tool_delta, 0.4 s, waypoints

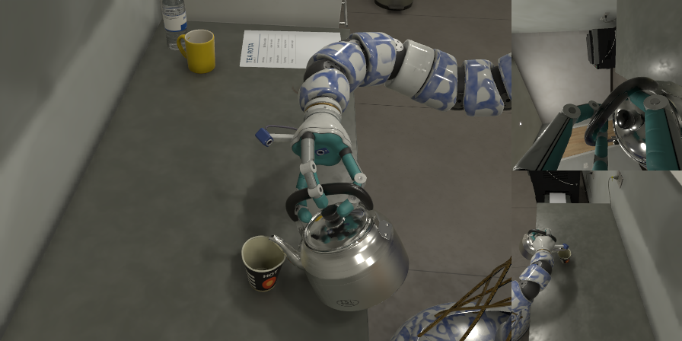R 88 531 491, -12 20 -97, 57 82 10, 41, tips 0 13 133, 30 20 146, -25 27 145. Camera 1529, 0 69 72, 100 0 0

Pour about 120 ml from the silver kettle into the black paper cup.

R501497499500499505506t500503497i504499500m491493501
